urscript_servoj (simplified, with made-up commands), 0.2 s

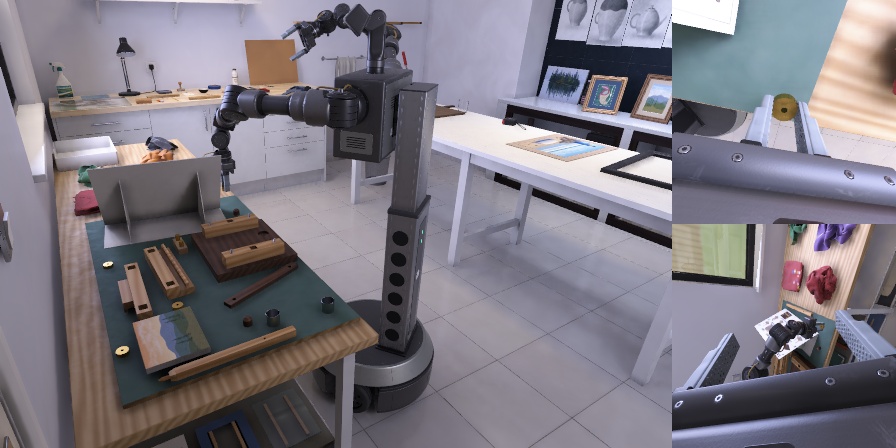R joints 148 61 -114 108 -44 24 -1, 550 -283 591, 60 62 -50, -1 -63 -78, 110. L joints 91 5 -123 59 -61 17 23, 631 142 70, 0 0 -100, 82 -57 0, 25. Torso joints 795. Base. Camera -467 1546 736, 35 -83 -43, -92 -40 1
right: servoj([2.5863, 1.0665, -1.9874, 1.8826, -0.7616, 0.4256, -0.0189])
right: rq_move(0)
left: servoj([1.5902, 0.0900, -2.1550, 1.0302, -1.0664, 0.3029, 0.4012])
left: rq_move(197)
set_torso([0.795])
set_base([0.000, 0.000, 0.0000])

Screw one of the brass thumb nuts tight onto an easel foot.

right: servoj([2.5885, 1.0663, -1.9866, 1.8831, -0.7631, 0.4263, -0.0176])
left: servoj([1.6108, 0.1311, -2.1085, 1.1616, -1.0902, 0.2392, 0.5626])
left: rq_move(255)
set_base([0.000, 0.000, 0.0002])
